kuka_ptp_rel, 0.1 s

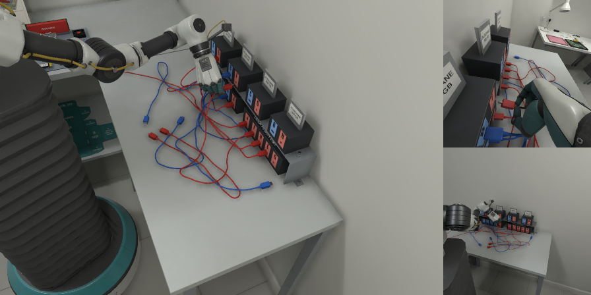R joints 47 -4 41 -42 -96 139, 590 -316 102, 34 -20 -92, -61 -79 -6, 0, tips 16 37 106, 19 52 109, 7 45 62, -10 43 56, -22 42 51. Torso joints 452. Base. Camera -85 -905 825, 51 43 -75, 69 -72 6

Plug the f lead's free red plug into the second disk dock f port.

PTP_REL {A1 0.24, A2 -0.13, A3 -0.78, A4 -1.19, A5 0.36, A6 -1.22}
GRIP(0.5)
